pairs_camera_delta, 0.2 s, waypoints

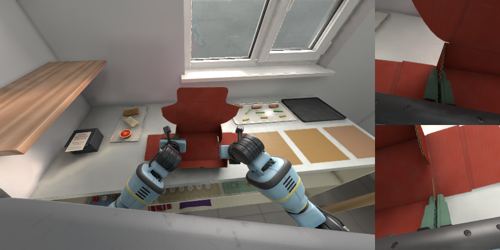R 178 134 579, -2 29 96, 100 0 2, 2. L -59 60 643, 4 -28 96, 100 4 -3, 2. Base. Head 5 46. Camera 585, 0 -69 -72

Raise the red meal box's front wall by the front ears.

R: position x=+0 y=-8 z=+9 rotation rx=-9.0 ry=+0.0 rz=+0.0 grip=-2 | L: position x=+0 y=+0 z=-8 rotation rx=+3.5 ry=+0.3 rz=+0.4 grip=-1 | base forward=+0 left=+0 turn_left=+0.0 | head pan=-0.1 tilt=-0.2
